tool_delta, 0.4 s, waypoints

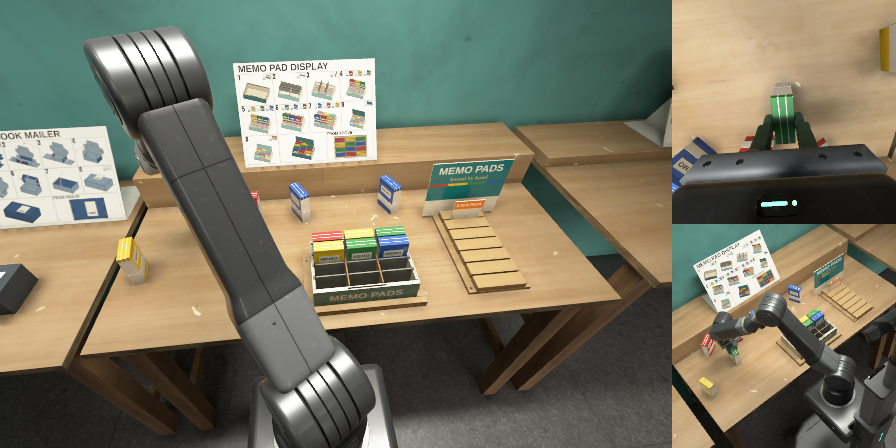R -330 592 620, 0 100 0, -100 0 -8, 30. Base. Head -6 44. Camera 698, 0 70 72, 100 0 0

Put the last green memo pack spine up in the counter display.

R507486467499499509495 B500500500 E500500
